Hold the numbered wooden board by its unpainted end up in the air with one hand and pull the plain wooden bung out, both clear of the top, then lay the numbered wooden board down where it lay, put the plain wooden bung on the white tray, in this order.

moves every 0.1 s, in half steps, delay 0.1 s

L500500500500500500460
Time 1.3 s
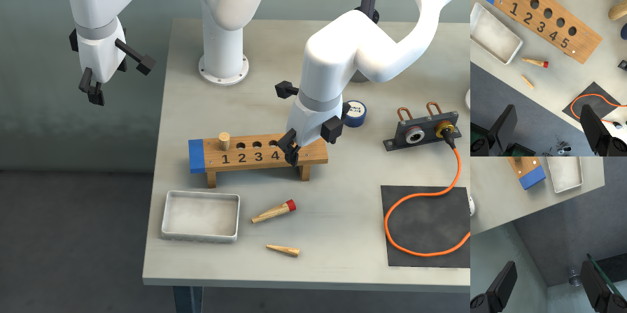C553 R436786514500600500464500407089e507719593 L535802486497600501580502559089e625725544

L500502500502498499460
L503504501505498497460
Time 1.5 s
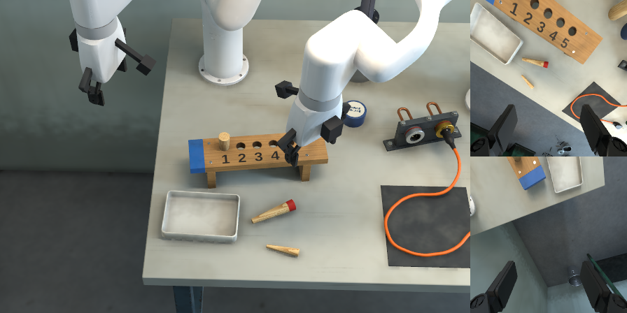C553 R436786514500600500464500407089e507719593 L535802486497600501580502559087e625725544

L507508506513494494460
L509510509520490491460
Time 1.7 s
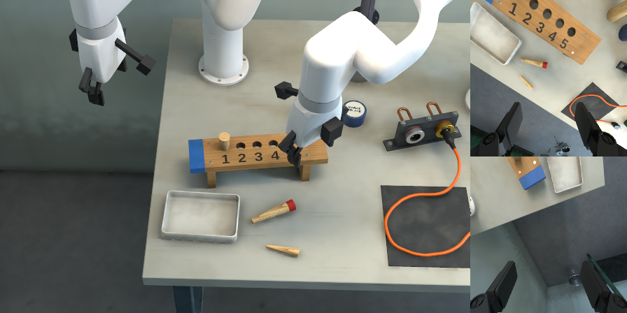C553 R436786514500600500464500407089e507719593 L535803486498600503580499560072e625725543

L510514511525486488468
L512520512531484486500
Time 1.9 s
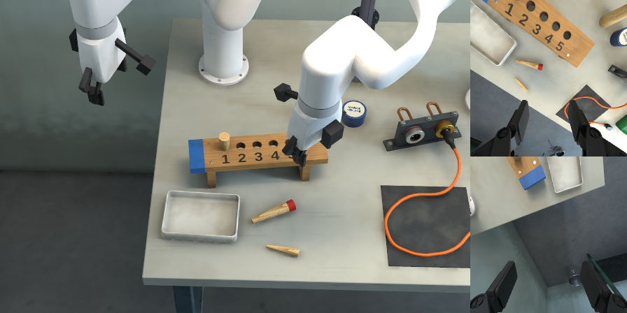C553 R436786514500600500464500407089e507719593 L536803487501599511577492563054e623726542

L514520511533484485500
L514520511534484484500
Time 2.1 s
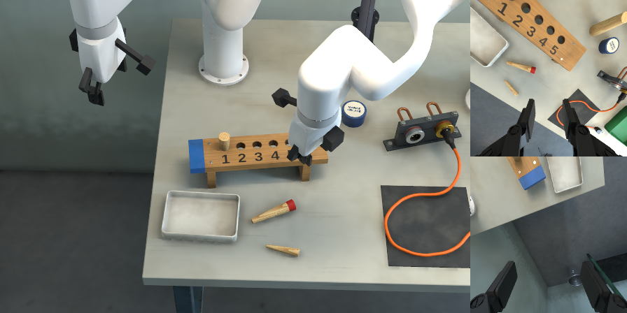C553 R436786514500600500464500407089e507719593 L537806489505597522572481566037e620729538

L513518514535482486500
L513520514534482484500
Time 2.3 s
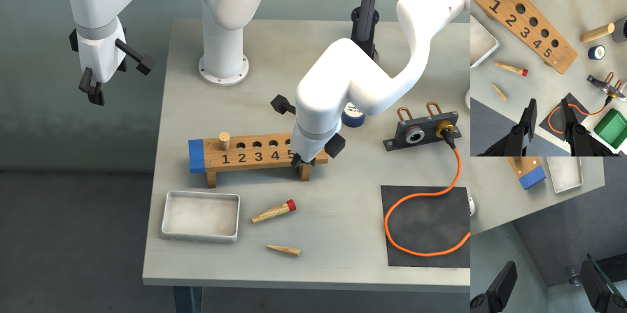C553 R436786514500600500464500407089e508719593 L539808490509594533567469567036e617733534

L512518512534482484500
L512520512534484484500
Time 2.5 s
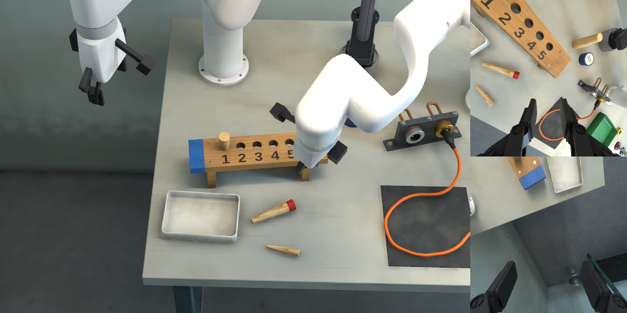C553 R436786514500600500464500407089e508719593 L540809491511589545561458567036e615737530

L513518509535484486500
L510516511535484486500
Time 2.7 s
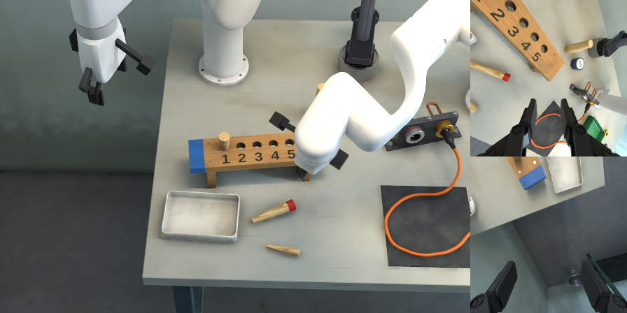C553 R436786514500600500464500407089e508719593 L541811492513582556554447565036e613742525

L510518511534482484500
L511518510534482484500
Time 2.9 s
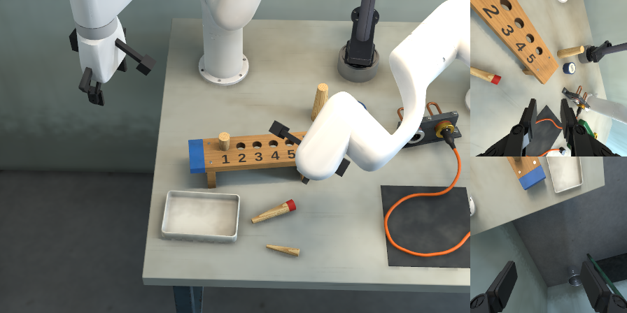C553 R436786514500600500464500407089e507719593 L542813494513574566548437561036e611747521

L510518508534482484500
L509516509535482486500
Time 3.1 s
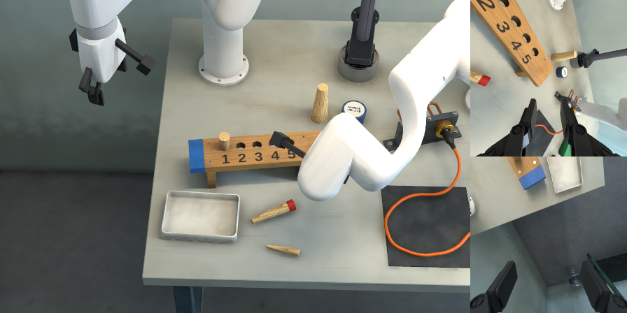C553 R436786514500600500464500407089e507719593 L543815494513565575540427556036e610753517

L507516510535482486500
L507518506534482484500
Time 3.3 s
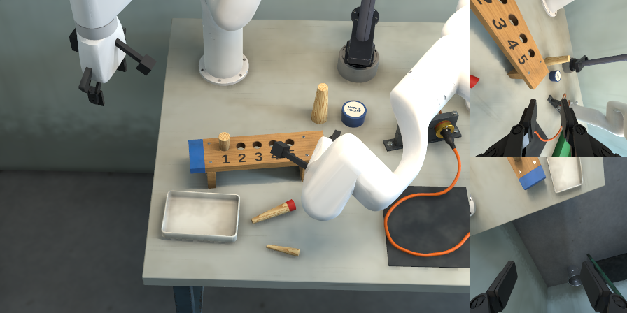C553 R436786514500600500464500407089e507719593 L544816495511555583533419549036e610758513

L506516504534484484500
L506516504535484486500
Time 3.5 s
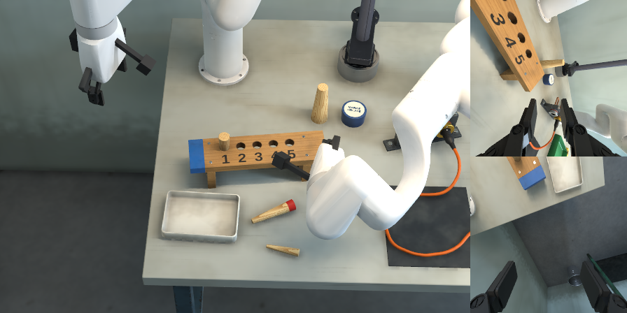C553 R436786514500600500464500407089e507719593 L545818496509544589525412541036e610764510

L503516503534482487500
L501518502533482485500
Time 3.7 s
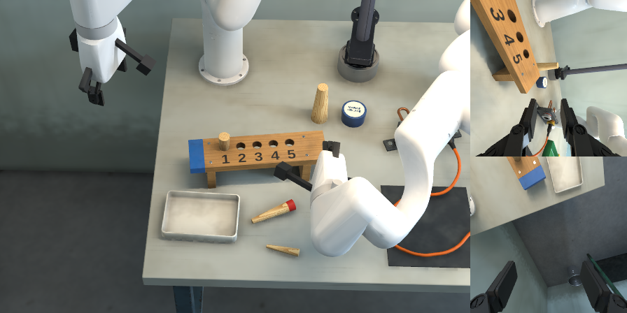C553 R436786514500600500464500407089e507719593 L545819496505533594518407531036e610770506

L500522500534482484500
L503532501534482484500
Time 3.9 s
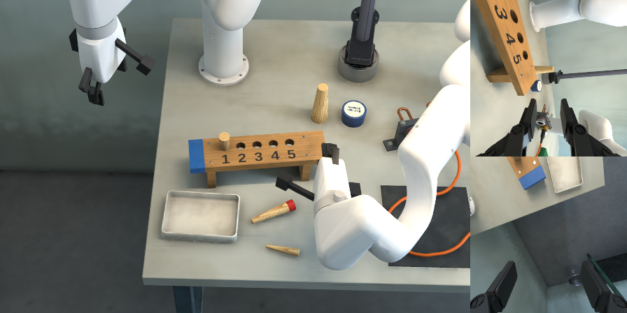C553 R436786514500600500464500407089e507719593 L545821496501522598511403522036e612775504

L502548504532484488500
L500566504526488490500
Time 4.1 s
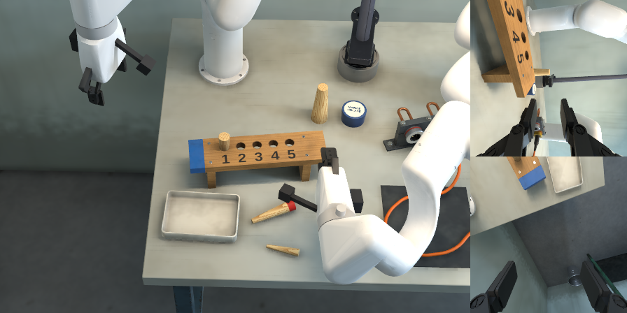C553 R436786514500600500464500407089e507719593 L546824496495510599505401511036e613781502

L499572507519492493500
L499556503
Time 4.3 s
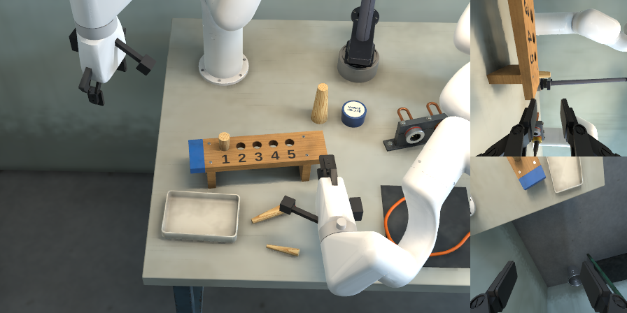C553 R436786514500600500464500407089e507719593 L546832497492502600501400502036e614787501

L498530501502498499500
hold
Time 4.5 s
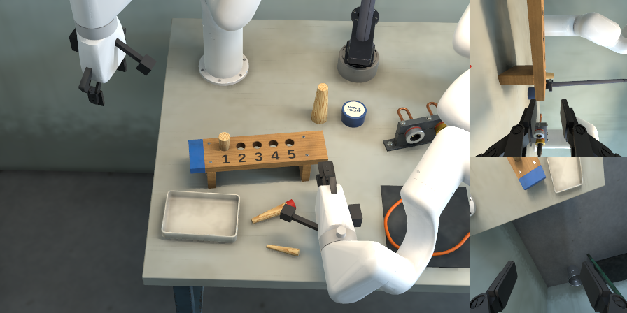C553 R436786514500600500464500407089e507719593 L545837497491500600501400500036e614793501

L501506502
hold
